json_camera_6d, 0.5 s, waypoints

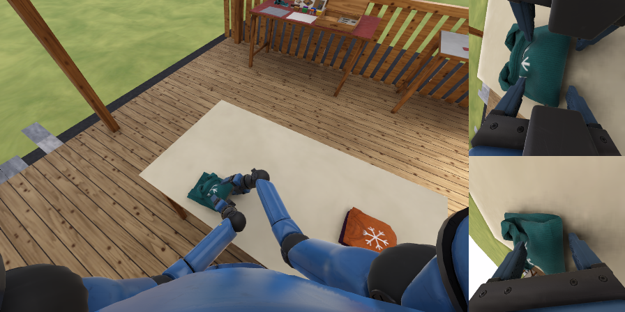R -28 161 953, -63 29 72, 67 66 32, 75. L -72 228 904, -35 -8 93, 68 67 31, 75. Base. Head -3 54. Camera 911, 0 -58 -81
{"right": {"position": [-0.028, 0.161, 0.953], "rotation": [0.381, -0.689, 0.617, 0.674, 0.664, 0.324], "gripper": 0.075}, "left": {"position": [-0.072, 0.228, 0.904], "rotation": [0.648, -0.740, 0.181, 0.676, 0.668, 0.312], "gripper": 0.075}, "base": [0.000, 0.000, 0.000], "head": [-0.051, 0.951]}

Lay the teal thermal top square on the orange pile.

{"right": {"position": [-0.049, 0.151, 0.960], "rotation": [0.382, -0.688, 0.617, 0.675, 0.664, 0.322], "gripper": 0.075}, "left": {"position": [-0.094, 0.219, 0.912], "rotation": [0.648, -0.740, 0.181, 0.675, 0.667, 0.315], "gripper": 0.075}, "base": [0.000, 0.000, 0.000], "head": [-0.050, 0.951]}
